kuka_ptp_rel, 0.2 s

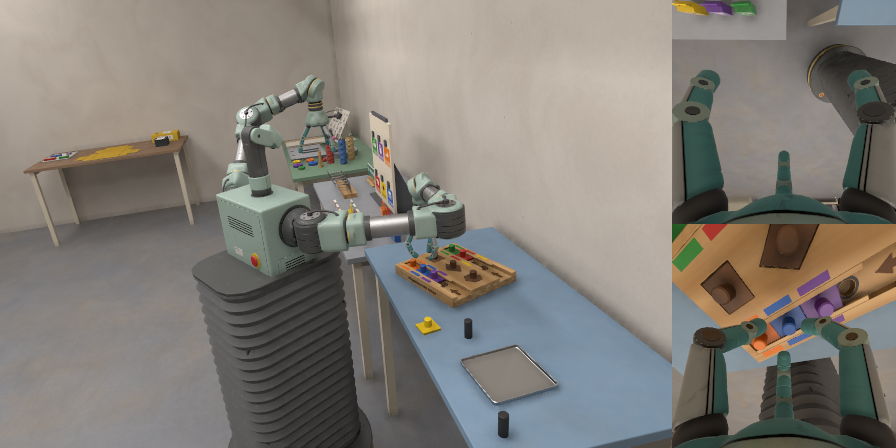R joints 94 51 -91 112 -123 110 8, 460 -255 918, 1 0 -100, -95 -30 0, 45, tips 0 -31 146, 26 15 147, -27 15 146. L joints 141 36 -122 69 -103 133 -113, 502 317 1216, 0 0 -100, 0 -100 0, 142, tips 0 82 147, 71 -41 147, -71 -41 147. Torso joints 310. Base. Camera -664 -1255 1648, 56 74 -37, 76 -64 -11

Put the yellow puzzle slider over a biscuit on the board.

R: PTP_REL {A1 0.49, A2 7.64, A3 -0.16, A4 6.82, A5 0.03, A6 0.33, A7 -0.98}
R: GRIP(45.5)
L: PTP_REL {A1 -0.06, A2 -0.06, A3 -0.01, A4 -0.10, A5 0.00, A6 -0.01, A7 -0.05}
